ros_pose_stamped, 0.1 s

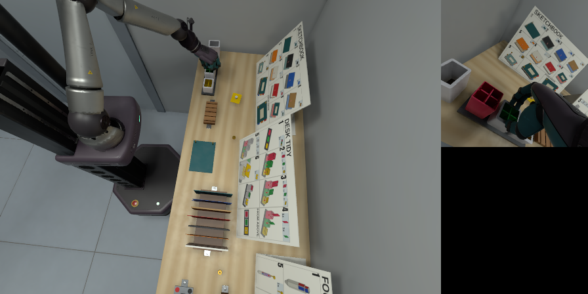R 435 412 90, 2 1 -100, 99 -11 2, 28, tips 14 22 124, 23 68 124, 6 64 123, -10 40 64, -21 39 58. Base. Camera 481 -316 881, 1 36 -93, 100 1 1
pose: {position: {x: 0.4348, y: 0.4115, z: 0.0898}, orientation: {x: 0.744, y: 0.669, z: 0.013, w: 0.002}}
gripper: {position: 0.0283}
thumb: {thumb_x: 0.0143, thumb_y: 0.0225, thumb_z: 0.1242}
index: {index_x: 0.0228, index_y: 0.0676, index_z: 0.1243}
middle: {middle_x: 0.0061, middle_y: 0.0640, middle_z: 0.1231}
ring: {ring_x: -0.0096, ring_y: 0.0403, ring_z: 0.0639}
little: {little_x: -0.0210, little_y: 0.0392, little_z: 0.0575}
base: {forward: 0.0000, left: 0.0000, turn_left: 0.000}

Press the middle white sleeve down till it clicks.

pose: {position: {x: 0.4332, y: 0.4124, z: 0.0944}, orientation: {x: 0.741, y: 0.671, z: 0.002, w: 0.001}}
gripper: {position: 0.0014}
thumb: {thumb_x: 0.0163, thumb_y: 0.0435, thumb_z: 0.1192}
index: {index_x: 0.0222, index_y: 0.0601, index_z: 0.1233}
middle: {middle_x: 0.0061, middle_y: 0.0608, middle_z: 0.1220}
ring: {ring_x: -0.0096, ring_y: 0.0403, ring_z: 0.0609}
little: {little_x: -0.0204, little_y: 0.0402, little_z: 0.0557}
base: {forward: 0.0000, left: 0.0001, turn_left: 0.000}
